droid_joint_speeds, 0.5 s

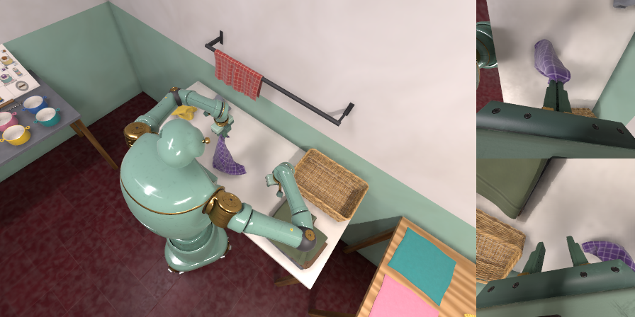R joints 63 68 -69 124 103 -94 32, 398 -280 183, 12 13 -98, -76 65 0, 43. L joints 84 23 -69 118 132 -137 -132, 395 59 309, 14 -4 -99, 99 -6 14, 2. Torso joints 368. Base. Camera -155 -414 1288, 43 29 -86, 64 -77 6

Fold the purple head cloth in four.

[0.00, 0.00, 0.00, 0.00, 0.00, 0.00, 0.00, 0.60, -0.22, 0.23, 0.02, 0.19, -0.09, 0.00, 0.04, 1.00, 0.002, 0.000, 0.000, 0.000]
